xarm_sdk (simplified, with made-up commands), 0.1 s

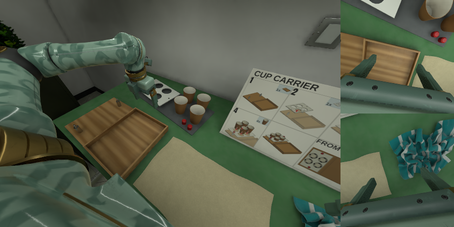R 380 -283 176, 0 0 -100, 0 -100 0, 110. L 430 352 166, 11 -1 -99, -1 -100 1, 99. Base. Head 34 46. Camera 171 45 485, 57 39 -72, 56 -83 0
right.set_servo_cartesian([380.2, -283.4, 176.3, -180.0, 0.0, 0.0])
right.set_gripper_position(850)
left.set_servo_cartesian([429.7, 351.7, 166.5, 179.4, -6.3, -0.5])
left.set_gripper_position(765)
base.move(0.0, 0.0, 0.0)
head.move(34.4, 45.9)

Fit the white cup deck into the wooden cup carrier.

right.set_servo_cartesian([380.4, -283.3, 176.0, -180.0, 0.0, 0.0])
left.set_servo_cartesian([467.8, 385.9, 150.2, 179.5, -7.5, -2.8])
left.set_gripper_position(695)
base.move(0.0, -0.1, 0.0)
